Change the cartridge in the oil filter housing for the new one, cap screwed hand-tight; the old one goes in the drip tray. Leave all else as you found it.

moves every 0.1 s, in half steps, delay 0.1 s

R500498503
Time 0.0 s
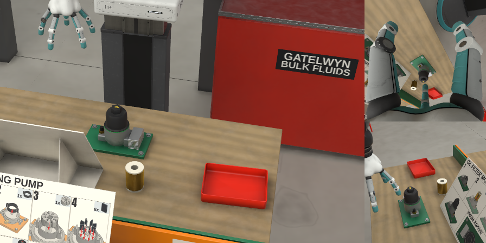C537 R414749704500600500599500484158t500410647i585472647m553573647r447573647l415472647e449640788

B503503500
B510510500
B520520500
B530529500
B537536500
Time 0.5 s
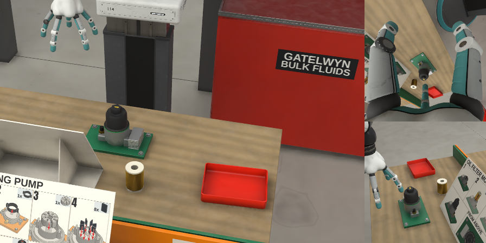C537 R420749696500600500599500484158t500410647i585472647m553573647r447573647l415472647e455640779

B541541500
B543543499
B543542499
B540538500
B534533500
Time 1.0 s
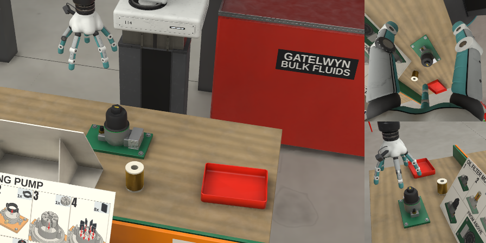C537 R439750670500600500599500484158t500410647i585472647m553573647r447573647l415472647e473640754

B526526500
B517517500
hold
hold
hold
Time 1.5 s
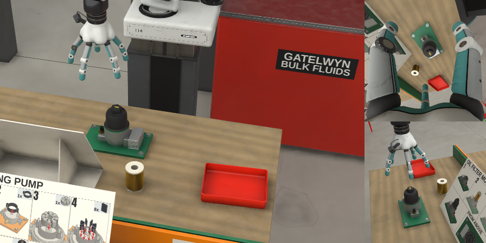C537 R445749661500600500599500484158t500410647i585472647m553573647r447573647l415472647e480640745

hold
hold
hold
hold
hold
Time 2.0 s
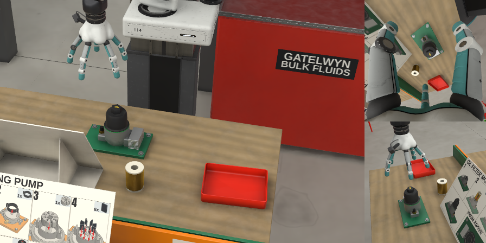C537 R445749661500600500599500484158t500410647i585472647m553573647r447573647l415472647e480640745

R501502501500528500500t500502500i498501500m499499500r501499500l502501500
R506506500500558500500t500505500i495502500m497496500r503496500l505502500
R509510498500580500500
R509512498500594500500t500504500i496501500m498496500r502496500l504501500
R510516496500600500500t500503500i497501500m498497500r502497500l503501500
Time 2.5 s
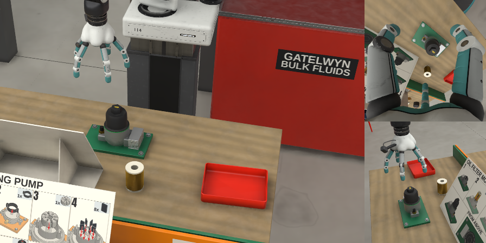C537 R446752660500600501576500435153t500416647i580474647m550568647r450568647l420474647e479641743

R513518496500600500500t500501501i496501501m498497501r502497501l504501501
R514520495500600500500t500514503i479507503m487482503r513482503l521507503
R514522495500600500500t500501499i500500499m500500499r500500499l500500499
R516526494499600501500t500507500i490503501m494491501r506491501l510503501
R517528495499600501500t500494498i510497498m506509498r494509498l490497498
